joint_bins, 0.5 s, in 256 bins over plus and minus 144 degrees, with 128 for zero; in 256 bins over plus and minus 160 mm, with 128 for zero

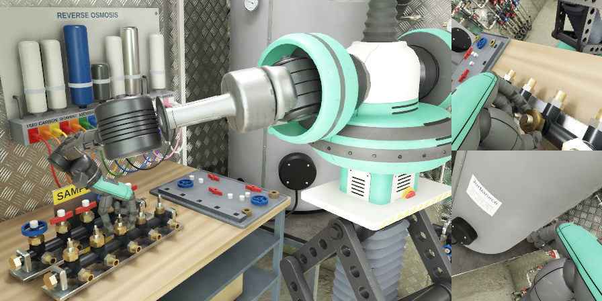R joints 66 118 -16 137 106 -94 58, 264 -354 486, -1 0 -100, 88 -48 -1, 96, tips 15 -12 123, 21 106 124, 4 106 125, -13 107 122, -28 104 102. L joints 64 73 -84 74 125 -79 -114, 388 422 85, 1 0 -100, 22 98 0, 15, tips 15 -26 124, 15 -66 125, 6 -45 63, -10 -43 56, -22 -42 51. Torso joints 337. Base. Camera -505 753 597, 77 -56 -32, -58 -81 1

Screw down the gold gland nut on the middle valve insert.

128 128 129 128 128 128 128 255 128 128 128 128 128 128 128 128 128 128 128 128 128 128 128 136 118 120 125 111 110 94 0 128 128 128 128 128 128 128 128 128 128 128 128 128 128 128 127 128 128 128
